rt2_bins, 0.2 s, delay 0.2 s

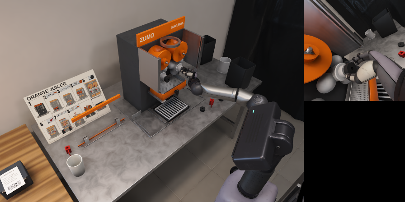R 616 -494 1019, 98 -17 0, -16 -93 -32, 26, tips 11 18 104, 21 57 105, 5 57 105, -9 37 47. Base. Camera 80 476 1775, 47 -57 -68, -78 -63 0

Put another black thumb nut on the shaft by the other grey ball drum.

0 128 129 128 207 115 125 218 128 128 128 128 128 128 128 128 128 128 128 128 128 128 128
